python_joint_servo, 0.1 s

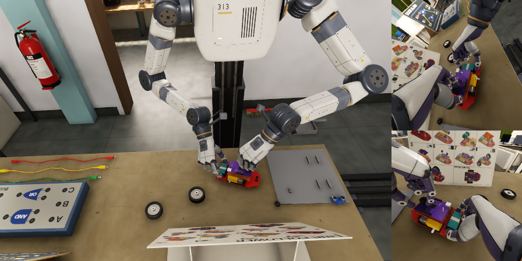R joints -15 24 -36 116 -15 -45 78, 380 -60 25, 17 51 -84, 96 -27 3, 33, tips 21 14 124, 16 81 125, 6 44 73, -10 40 65, -22 40 58. L joints 37 38 -73 112 46 -52 1, 400 31 70, -1 2 -100, -38 92 2, 12, tips 13 -28 124, 17 -65 126, 6 -44 75, -10 -40 66, -21 -39 60. Torso joints 837. Base. Camera 932 -108 771, -72 -5 -70, -1 100 -7
right.servo_j([-0.267, 0.414, -0.626, 2.018, -0.255, -0.786, 1.358])
right.gripper.move(0.033)
right.move_thumb(0.021, 0.014, 0.124)
right.move_index(0.016, 0.081, 0.125)
right.move_middle(0.006, 0.044, 0.073)
right.move_ring(-0.010, 0.040, 0.065)
right.move_little(-0.022, 0.040, 0.058)
left.servo_j([0.652, 0.666, -1.273, 1.949, 0.806, -0.910, 0.015])
left.gripper.move(0.012)
left.move_thumb(0.013, -0.028, 0.124)
left.move_index(0.017, -0.065, 0.126)
left.move_middle(0.006, -0.044, 0.075)
left.move_ring(-0.010, -0.040, 0.066)
left.move_little(-0.021, -0.039, 0.060)
torso.move(0.837)
base.move(0.000, 0.000, 0.000)

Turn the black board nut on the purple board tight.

right.servo_j([-0.259, 0.415, -0.633, 1.996, -0.241, -0.788, 1.353])
right.gripper.move(0.032)
right.move_thumb(0.015, 0.015, 0.124)
right.move_index(0.015, 0.079, 0.125)
right.move_middle(0.006, 0.044, 0.072)
right.move_little(-0.021, 0.040, 0.058)
left.servo_j([0.658, 0.662, -1.273, 1.939, 0.815, -0.908, 0.009])
left.gripper.move(0.014)
left.move_thumb(0.015, -0.026, 0.124)
left.move_index(0.015, -0.067, 0.125)
left.move_middle(0.006, -0.043, 0.074)
